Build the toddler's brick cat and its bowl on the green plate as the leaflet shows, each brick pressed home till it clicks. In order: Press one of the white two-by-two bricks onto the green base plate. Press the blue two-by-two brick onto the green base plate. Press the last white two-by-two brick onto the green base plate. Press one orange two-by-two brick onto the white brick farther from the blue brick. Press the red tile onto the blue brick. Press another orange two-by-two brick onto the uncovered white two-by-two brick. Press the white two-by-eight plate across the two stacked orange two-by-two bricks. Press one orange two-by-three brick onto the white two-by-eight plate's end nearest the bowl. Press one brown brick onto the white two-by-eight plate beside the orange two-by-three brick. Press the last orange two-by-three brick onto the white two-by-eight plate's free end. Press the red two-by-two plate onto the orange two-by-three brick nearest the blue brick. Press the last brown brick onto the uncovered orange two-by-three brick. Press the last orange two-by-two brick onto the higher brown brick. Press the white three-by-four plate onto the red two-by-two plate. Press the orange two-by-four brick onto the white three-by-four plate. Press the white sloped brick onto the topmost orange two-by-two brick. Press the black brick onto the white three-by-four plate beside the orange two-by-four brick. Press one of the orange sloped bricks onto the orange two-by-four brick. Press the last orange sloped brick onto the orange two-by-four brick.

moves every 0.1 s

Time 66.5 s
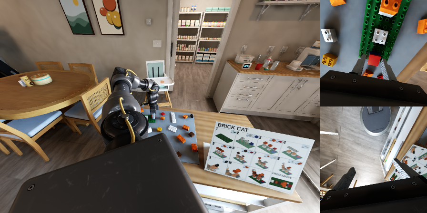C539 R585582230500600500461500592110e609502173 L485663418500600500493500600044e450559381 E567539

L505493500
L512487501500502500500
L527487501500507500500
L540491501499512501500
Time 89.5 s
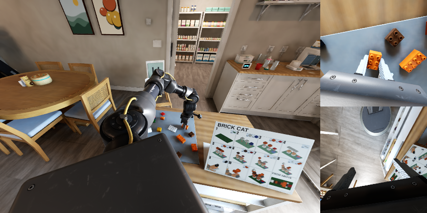C539 R585583230500600500461500592110e609502173 L548665392500600500448500415030e498563383 E567539

L464485512500493500500
L455485515500490500500
L450486516499488500500
L448487517499487500500
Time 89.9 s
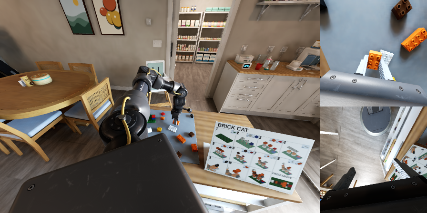C539 R585583230500600500461500592110e609502173 L529659398501600500462500408030e480559385 E567539

L448488517500488500500
L447489518500488501500
L448490517500487501500
L448489518500487500500
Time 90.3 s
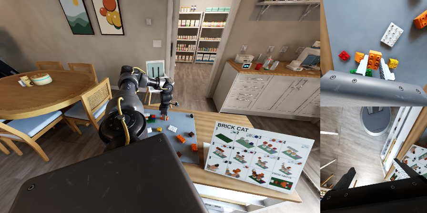C539 R585583230500600500461500592110e609502173 L507654405500600500479500402030e460558383 E567539

L448489518500487500500
L447490518500487500500
L448492517500487500500
L451493516500489500500
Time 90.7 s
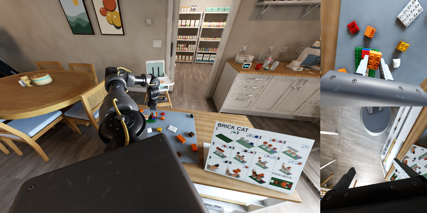C539 R585583230500600500461500592110e609502173 L485651413501600500498500400030e443557378 E567539

L455495515500490501500e476503488
L465499512500493501500
L477504508
L488506504501499500500
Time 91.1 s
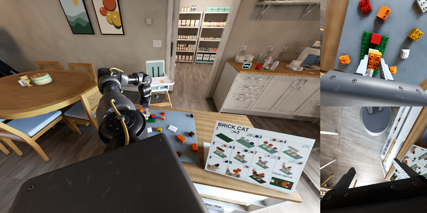C539 R585582230500600500461500592110e609501173 L472650417500600499506499400030e436557375 E567539

L496507501
L500505500
L501503500
hold
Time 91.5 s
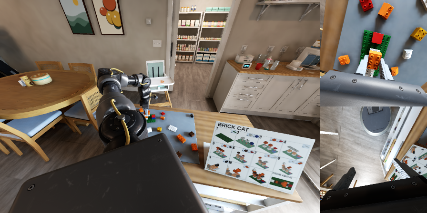C539 R585582230500600500461500592110e609501173 L471652417501600500506500400030e435557375 E567539

hold
hold
L500501500
L499503500500499500500
L499504500
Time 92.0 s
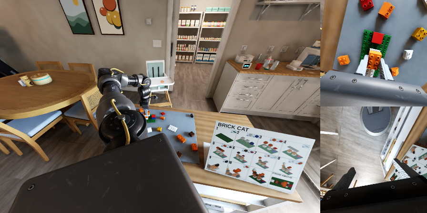C539 R585582230500600500461500592110e609501173 L471653417500600500507500400030e436558375 E567539

L500504500
L500504500
L500504500
L500505500
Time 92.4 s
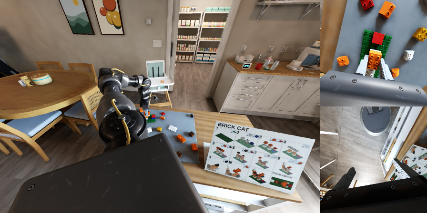C539 R585582230500600500461500592110e609501173 L471654418501600500507500400030e436558375 E567539

L500508500
L500512500
L500513500
L499512500
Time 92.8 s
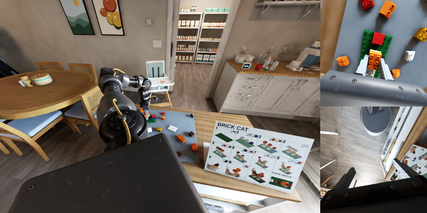C539 R585582230500600500461500592110e609501174 L471655419501600501507501400031e437558377 E567539

hold
hold
L499506500
L499501500499500501513
L500500500
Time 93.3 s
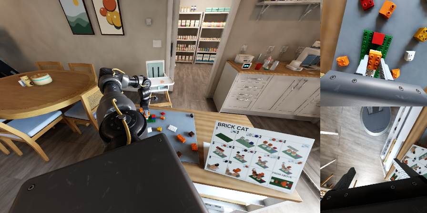C539 R585582230500600500461500592110e609501173 L471655418500600501507501400031e436558376 E567539

L500499499
hold
hold
hold
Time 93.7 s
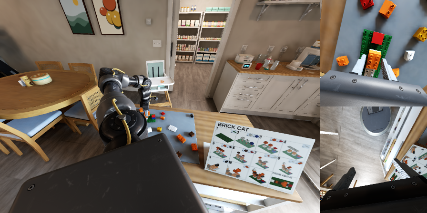C539 R585582230500600500461500592110e609501173 L471655417500600500507500400044e437558376 E567539

hold
hold
L500492500
L503482498
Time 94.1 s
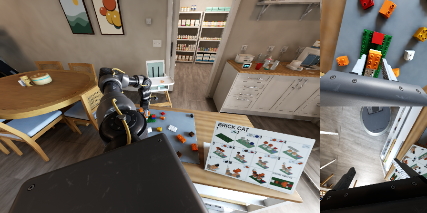C539 R585582230500600500461500592110e609501173 L471654417500600500507500400044e436557375 E567539

L511473494
L520470489500498500500
L534477483500496500500
L544489478499494500500
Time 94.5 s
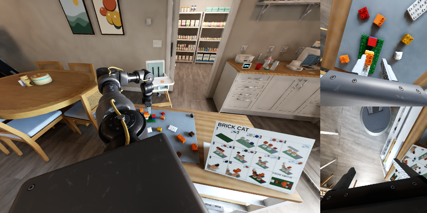C539 R585582230500600500461500592110e609501173 L479643413500600501510501400044e436556375 E567539

L551498475499492500500
L551504475500491500500
L550507475500491500500
L550509474500492500500e537498513
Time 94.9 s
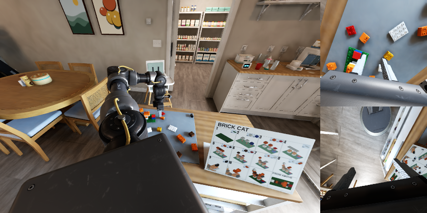C539 R585582230500600500461500592110e608501173 L501644403500600501522501402044e448557380 E567539

L549510475499492500500e539498511
L550511475500492499500e543498511
L549512476500492500500
L549512475500491500500
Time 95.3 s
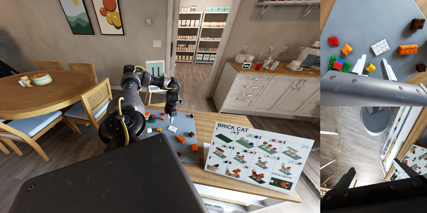C539 R585583230500600500461500592110e609502173 L521649393500600500533500406044e466557385 E567539

L548513475500491500500
L549513475500492499500
L548513476500492499500
L547513476500492500500e551507495
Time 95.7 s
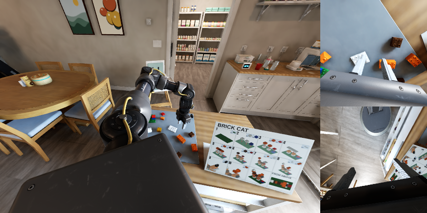C539 R585583230500600500461500592110e609502173 L542655382500600500545500410044e487560385 E567539

L543512478500493500500e547506492
L537511482500495500500e540507491
L526510487500497499500
L516510492
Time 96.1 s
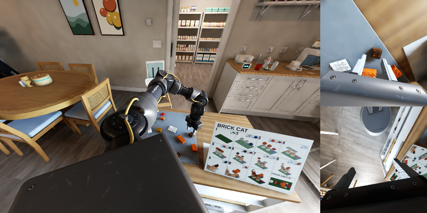C539 R585584230500600500461500592110e609502174 L557661375500600500552500414044e504564382 E567539

L507504496
hold
hold
hold
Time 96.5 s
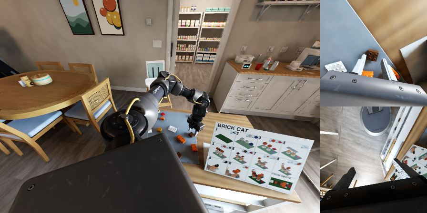C539 R585583230500600500461500592110e609502174 L559662373500600500552500414044e506565381 E567539

L500506502
L499511503500499500500
L499513502
L500511501
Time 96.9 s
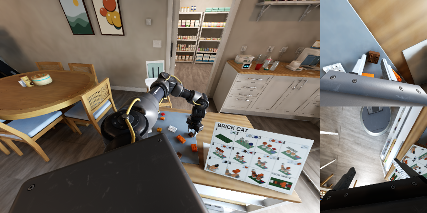C539 R585583230500600500461500592110e609502174 L559665374500600500552500415044e506567381 E567539

L500511500
L500509499
hold
hold
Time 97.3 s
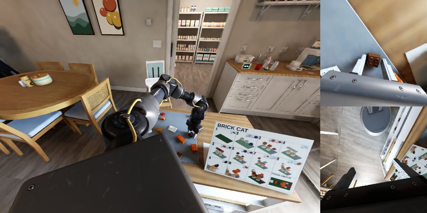C539 R585583230500600500461500592110e609502174 L559669374500600500552500415044e507569380 E567539

L500500500
L500500500500500500460
L500500500500500500460
L500500500500500500460
hold
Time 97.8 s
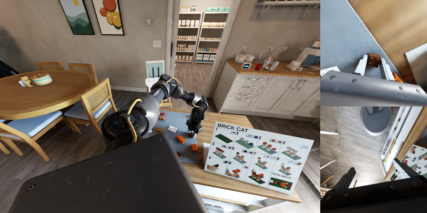C539 R585583230500600500461500592110e609502174 L559669374500600500552500415031e507569380 E567539

L500500500500500500469
hold
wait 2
L493496503
L485491506
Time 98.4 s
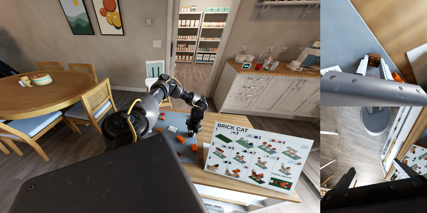C539 R585584230500600500461500592110e609502174 L557668375500600500552500415030e506568381 E567539

L474488511500502500500
L464488515499505500500
L456487519499506500500
L453486521500507500500
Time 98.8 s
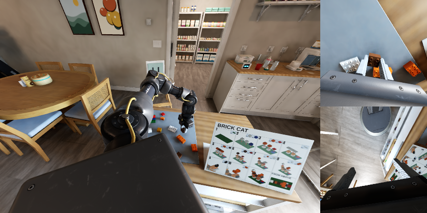C539 R585583230500600500461500592110e609502174 L542663382501600500546500411030e491564384 E567539

L450486522500508501500
L450486521500508501500
L450486521500508500500
L450486522500508500500
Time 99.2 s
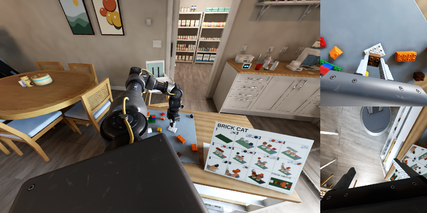C539 R585583230500600500461500592110e609502174 L521657391500600500535500406030e470560385 E567539

L450486522500507500500
L451487521500507500500
L451487521500508501500
L450487521500508501500e460499487
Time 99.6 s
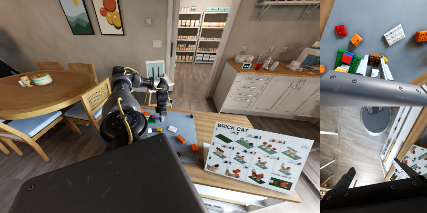C539 R585583230500600500461500592110e609502174 L500651400500600500525500403030e451558381 E567539

L450487522500508500500e462501485
L450488522500507500500e466502485
L449489522500507500500
L449491522500508501500
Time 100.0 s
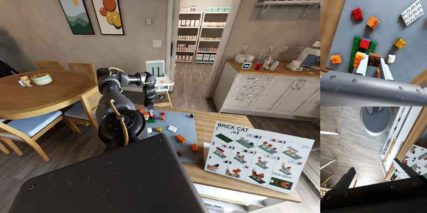C539 R585583230500600500461500592110e609502173 L478646409501600499514499401030e435557375 E567539

Re500500500 L452493521501507501500e481489489
Re500500500 L458497518501506500500e487484493
L468503514e493489495
L480508509500502500500
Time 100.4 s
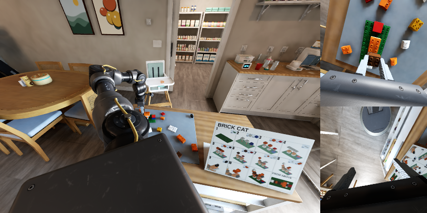C539 R585582230500600500461500592110e609502173 L463645416500600500507500400030e429552371 E567539

L491510504
L498508501
L500505500
L500503500
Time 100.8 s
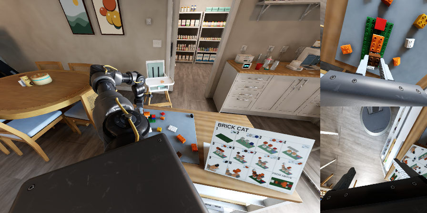C539 R585582230500600500461500592110e609501173 L461648417500600500507500400030e430553371 E567539

hold
hold
hold
L500502500
L500503500
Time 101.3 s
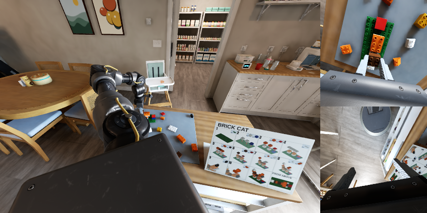C539 R585582230500600500461500592110e609502173 L461649417500600500507500400030e430553372 E567539

L501506500
L501508500
L501508500
L501506500
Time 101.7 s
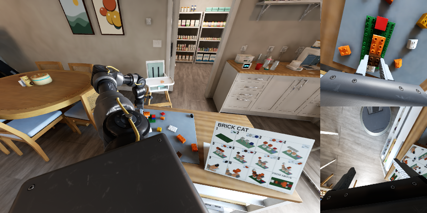C539 R585582230500600500461500592110e609502173 L461652417500600500507500400030e431553372 E567539

L501504500
L500504499
L500504499
L500504500
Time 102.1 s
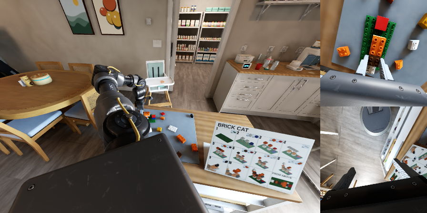C539 R585582230500600500461500592110e609502173 L461654417500600500507500400030e432554373 E567539

L500504500
L500507500
L500509500
L500510500
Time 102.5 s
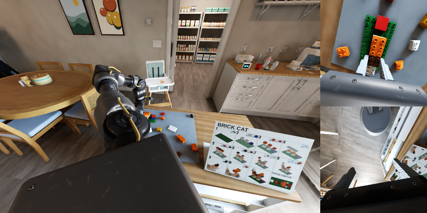C539 R585582230500600500461500592110e609502174 L461655417500600500507500400030e432554374 E567539

hold
hold
hold
hold
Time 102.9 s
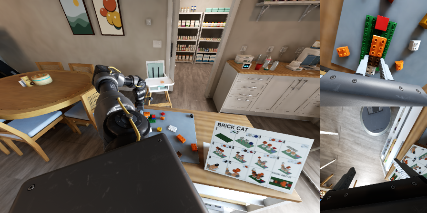C539 R585583230500600500461500592110e609502174 L461655418500600501507501400030e432554374 E567539

L500504500
L500500500499500500513
hold
L500499500
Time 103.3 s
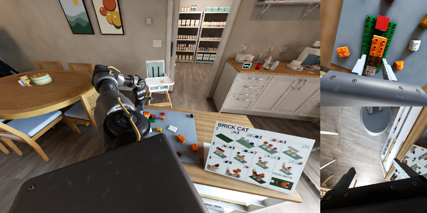C539 R585582230500600500461500592110e609501173 L461655417500600500507500400043e432554373 E567539

hold
hold
L500500500
hold
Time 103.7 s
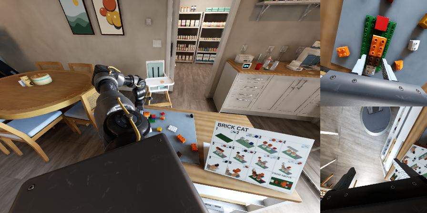C539 R585582230500600500461500592110e609502173 L461655417500600500507500400043e432554373 E567539

hold
hold
L502491498
L505482496500500500495
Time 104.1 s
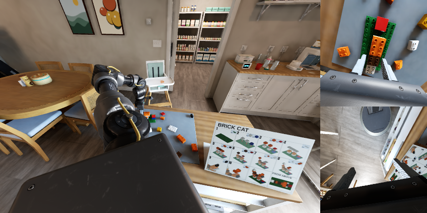C539 R585582230500600500461500592110e609502173 L462653417500600500507500400043e432553373 E567539

L514478489500497500500
L525479481500492500500
L535486474500487500500
L541494470500483500500
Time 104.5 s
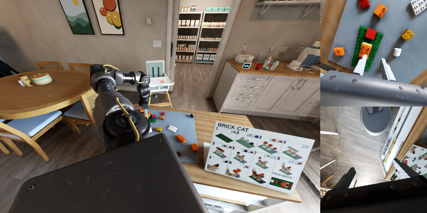C539 R585582230500600500461500592110e609502173 L474645408500600500521500402038e430552372 E567539

L541500469500481501500
L540502470500480500500
L540504470499480500500
L539505470499480500500
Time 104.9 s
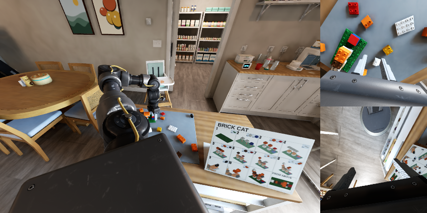C539 R585582230500600500461500592110e609502173 L491646395500600500547500412038e437554376 E567539

L540506469500480500500
L541507469500480500500
L541507469500480500500
L541507470500480499500
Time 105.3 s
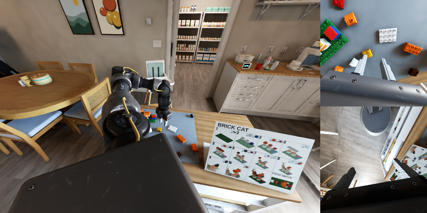C539 R585582230500600500461500592110e609501173 L508649383500600500570501429038e450558381 E567539

L541507469500480499500e541507511
L539508470499480500500e545506509
L540507471499480500500e546506507
L541508470500480500500
